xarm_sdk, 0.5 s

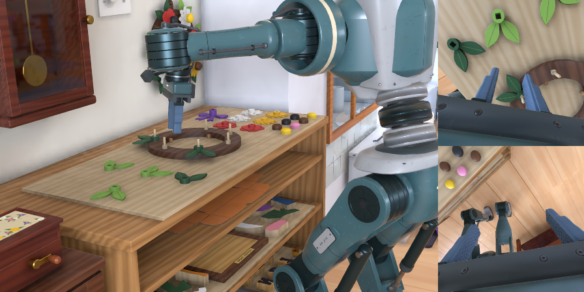R 328 -255 273, 0 0 -100, 0 -100 0, 110. L 356 387 116, 3 11 -99, 96 -27 0, 40. Base. Camera -933 1121 492, 80 -54 -28, -57 -82 -4
right.set_servo_cartesian([328.4, -255.4, 272.8, -179.9, 0.0, 0.0])
right.set_gripper_position(850)
left.set_servo_cartesian([355.7, 387.2, 115.7, 179.9, -6.6, 74.0])
left.set_gripper_position(312)
base.move(0.0, 0.0, 0.0)

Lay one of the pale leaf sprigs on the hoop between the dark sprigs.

right.set_servo_cartesian([328.5, -255.4, 272.7, -180.0, 0.0, 0.0])
left.set_servo_cartesian([319.3, 497.7, 89.2, 179.9, -2.8, 74.0])
